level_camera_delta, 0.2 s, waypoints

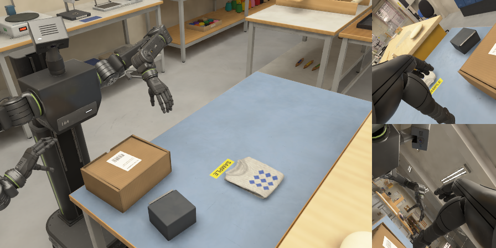R -465 647 835, 62 40 67, 10 -89 44, 81, tips 13 -11 103, 18 89 104, 3 90 105, -10 91 103, -24 88 86. L -133 645 1119, 9 99 -13, -56 15 81, 81, tips 13 11 103, 18 -90 104, 3 -90 105, -11 -90 102, -24 -87 86. Base. Camera 882, -2 55 84, 100 4 0

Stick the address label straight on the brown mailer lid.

done
